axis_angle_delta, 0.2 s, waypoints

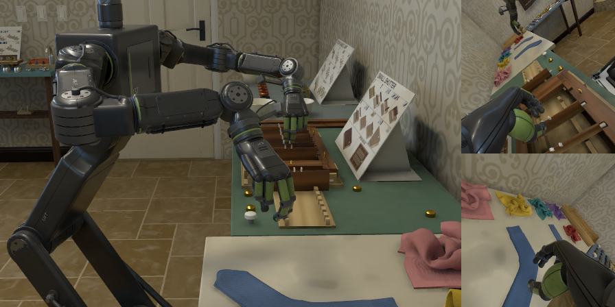R 537 -398 156, 0 0 -100, 77 -64 0, 32, tips 15 24 124, 24 70 125, 6 70 125, -10 40 67, -21 39 59. L 449 298 100, 0 -3 -100, -26 97 -2, 16, tips 15 -31 124, 24 -62 125, 6 -62 125, -10 -40 64, -22 -40 58. Base. Camera 737 -1396 588, -26 92 -30, 96 27 -2

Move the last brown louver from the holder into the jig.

right position: 0.0 0.0 0.0; gripper: 3.1; thumb: 0.0 0.0 0.0; index: 0.0 0.0 0.0; middle: 0.0 0.0 0.1; ring: 0.0 0.0 -0.1; little: 0.0 0.0 0.1
left position: 1.0 -3.3 1.8; rotation: -0.29 0.95 -0.13 0.6; gripper: 1.6; thumb: 0.0 0.0 0.0; index: 0.0 0.0 0.0; middle: 0.0 0.0 0.0; ring: 0.0 0.0 0.1; little: 0.0 0.0 0.0
base: 0.0 0.0 0.0
